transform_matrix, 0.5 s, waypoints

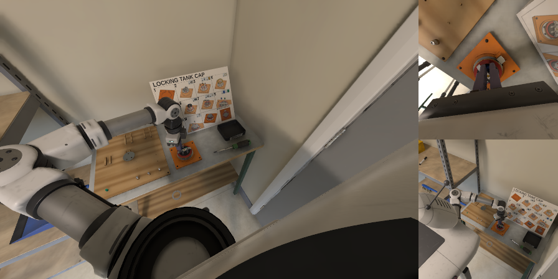R 668 -67 860, 1 0 -100, 87 -50 1, 8. Base. Camera 240 -32 1389, 59 -27 -76, -41 -91 0
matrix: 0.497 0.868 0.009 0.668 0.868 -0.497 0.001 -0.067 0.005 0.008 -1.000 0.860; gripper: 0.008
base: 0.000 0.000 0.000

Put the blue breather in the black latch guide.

matrix: 0.494 0.869 0.005 0.668 0.869 -0.494 0.002 -0.067 0.004 0.003 -1.000 0.859; gripper: 0.023
